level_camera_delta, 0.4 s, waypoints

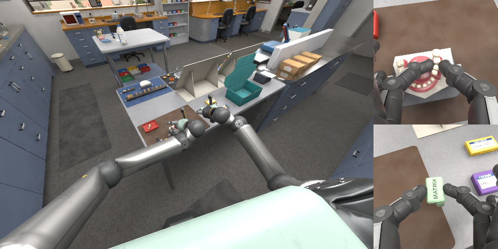R 106 525 582, -21 57 80, 96 -3 27, 18, tips 0 -20 145, 23 78 145, 0 16 146, -23 78 145. L -34 551 489, -31 65 70, 93 5 36, 4, tips 0 12 144, 23 -77 145, 0 -9 146, -23 -77 145. Base. Camera 1499, 0 75 66, 100 0 0

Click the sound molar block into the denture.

R500500500500500500485t500510497i500500500m500484494r500500500 L502509501501504499496t500491496i500499500m500515493r500499500
